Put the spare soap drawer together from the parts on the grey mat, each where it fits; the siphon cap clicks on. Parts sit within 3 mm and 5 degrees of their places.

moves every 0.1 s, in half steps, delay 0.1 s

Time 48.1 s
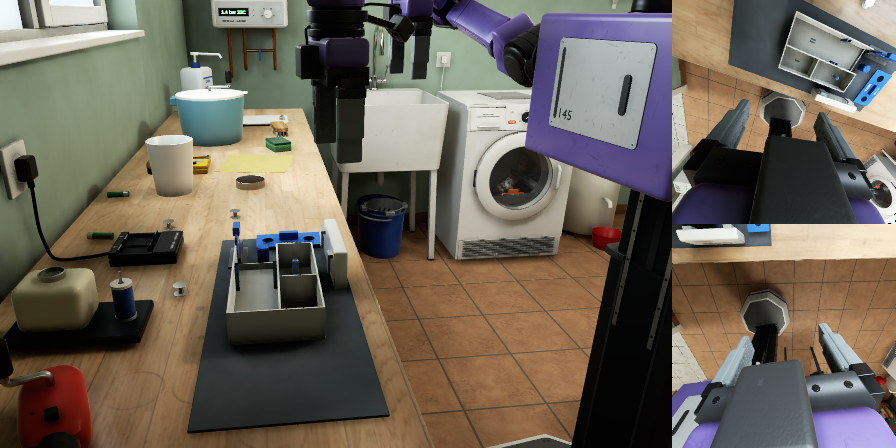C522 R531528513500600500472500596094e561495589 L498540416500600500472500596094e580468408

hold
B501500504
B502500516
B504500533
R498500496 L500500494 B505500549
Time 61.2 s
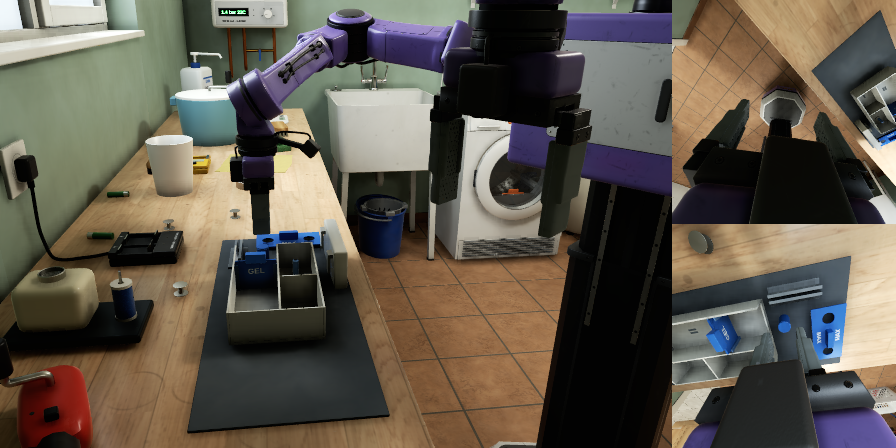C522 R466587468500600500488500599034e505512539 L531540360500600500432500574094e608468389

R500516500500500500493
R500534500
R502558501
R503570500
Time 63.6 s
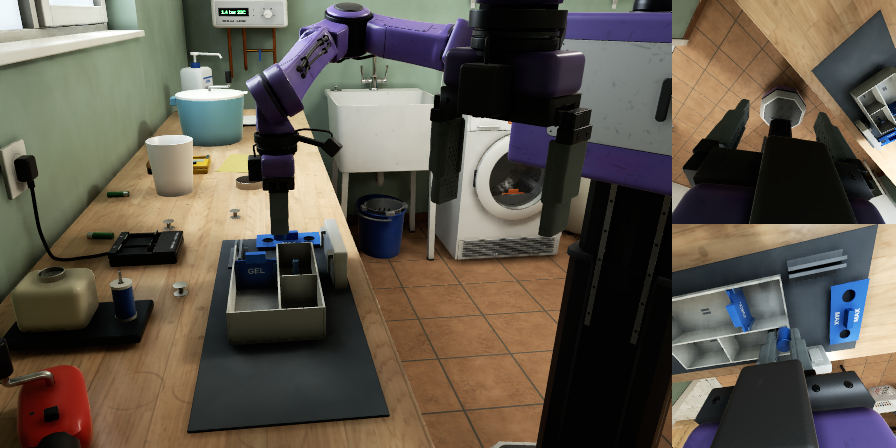C522 R477584457499600500488500599020e503508534 L531540360500600500432500574094e608468389

R532506472
R519506484
hold
hold
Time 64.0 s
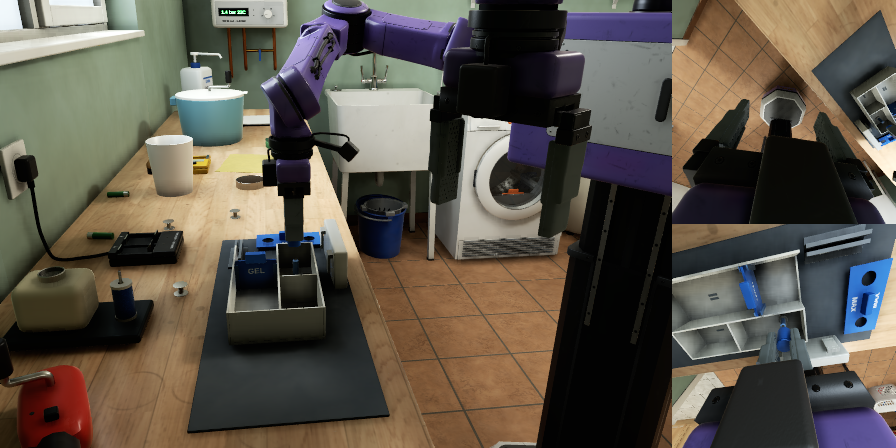C522 R481585453500600500488500599020e502506531 L531540360500600500432500574094e608468389

hold
hold
hold
R500516500e498508499
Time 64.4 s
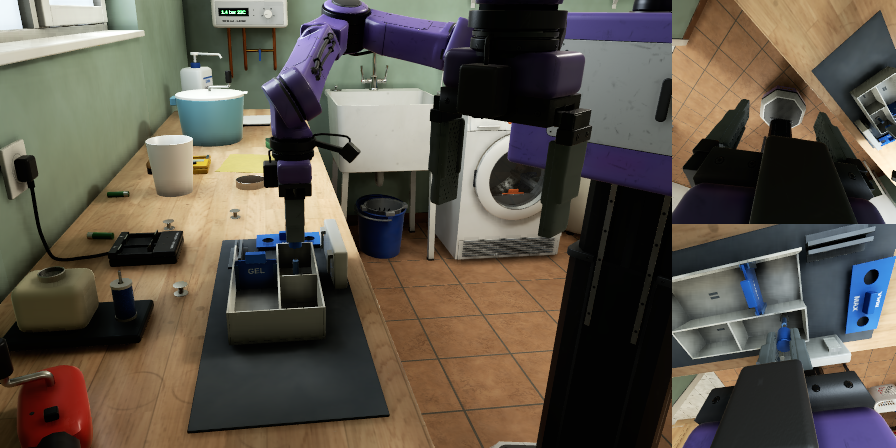C522 R481585453500600500488500599020e502506531 L531540360500600500432500574094e608468389

R500534500e495516493
R500548500
R500552500
R500552500
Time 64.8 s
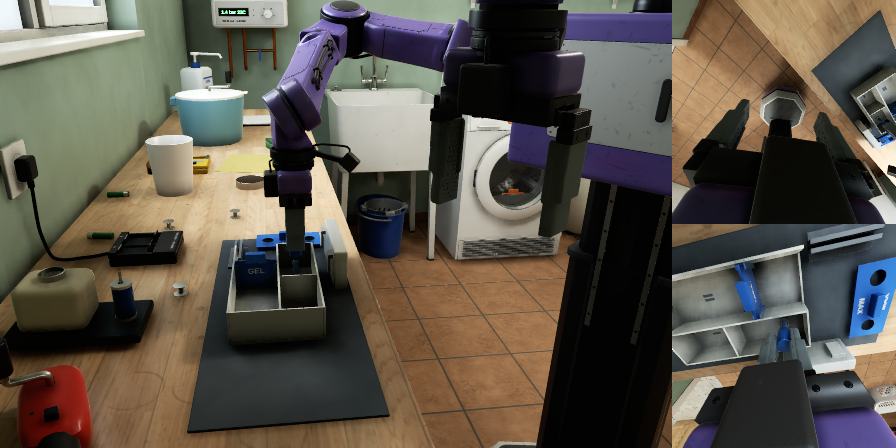C522 R481591453500600500488500599020e502509530 L531540360500600500432500574094e608468389

R500550500
R502544501
R500536500
R500524500
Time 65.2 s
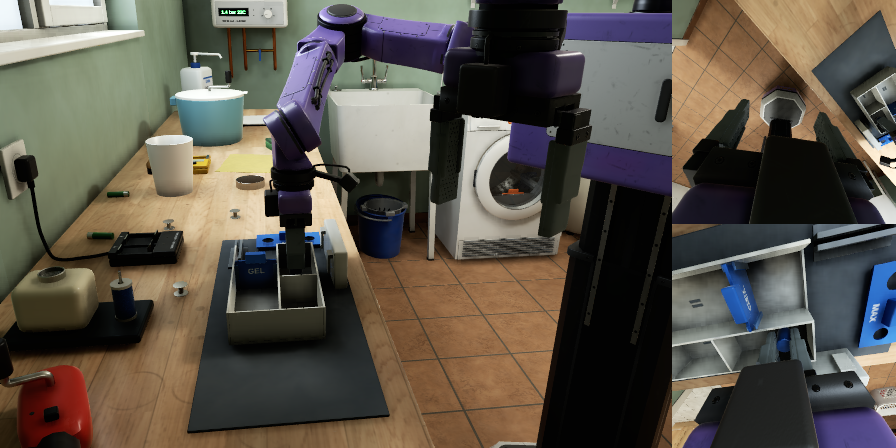C522 R481598453500600500488500599020e501510528 L531540360500600500432500574094e608468389

hold
hold
hold
R500504500
